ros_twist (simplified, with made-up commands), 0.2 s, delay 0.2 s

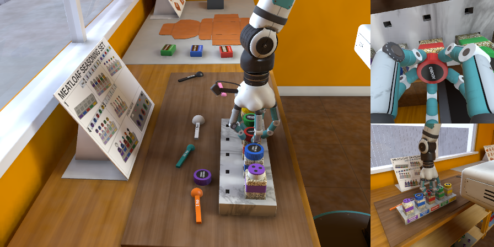R 456 112 121, 0 0 -100, -89 -45 0, 40, tips 0 -27 145, 26 -9 145, 16 23 146, -17 23 145, -26 -9 146. Base. Camera 539 928 660, 10 -84 -53, -100 -9 -4

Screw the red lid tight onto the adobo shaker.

twist: {linear: {x: 0.000, y: 0.000, z: 0.000}, angular: {x: 0.00, y: 0.00, z: 0.00}}
gripper: {position: 0.043}
thumb: {thumb_x: 0.000, thumb_y: -0.005, thumb_z: 0.002}
index: {index_x: 0.000, index_y: 0.000, index_z: 0.000}
middle: {middle_x: 0.003, middle_y: 0.005, middle_z: 0.002}
ring: {ring_x: -0.004, ring_y: 0.005, ring_z: 0.002}
little: {little_x: 0.000, little_y: 0.000, little_z: 0.000}
cmd_vel: {linear: {x: 0.000, y: 0.000}, angular: {z: 0.00}}
